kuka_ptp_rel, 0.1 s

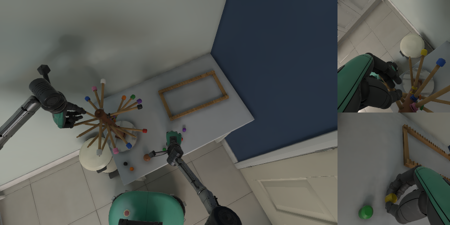R joints 37 26 -75 60 15 -32 59, 510 -147 17, 0 0 -100, 99 12 0, 9, tips 16 36 123, 24 61 125, 5 60 124, -10 40 60, -21 40 54. L joints 68 38 -62 85 69 -108 157, 523 194 372, 23 -44 -87, 39 -77 50, 8, tips 15 -36 125, 24 -58 126, 6 -58 125, -10 -40 66, -21 -39 60. Torso joints 447. Base. Camera 296 -165 1079, 34 3 -94, 7 -100 -1

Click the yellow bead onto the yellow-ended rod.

R: GRIP(0.0)
R: SET_thumb({thumb_x 0.0, thumb_y -1.2, thumb_z 1.1})
R: SET_middle({middle_x 0.3, middle_y 1.1, middle_z 0.1})
L: GRIP(7.8)
